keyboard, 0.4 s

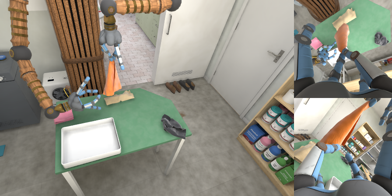R -260 788 794, 84 -12 52, 53 0 -85, 30, tips 0 -25 179, 146 0 158, 0 25 179, -144 0 160. L -162 561 887, 0 100 0, 79 0 61, 0, tips 0 10 182, 115 0 177, -4 -4 181, -123 0 175. Base. Camera 1860, 7 70 71, 100 -9 0

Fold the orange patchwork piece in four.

R> d11 f1 w1 q1 x9 thumb 0 3 -1 index -1 0 1 middle 0 -4 -1 ring 2 0 2
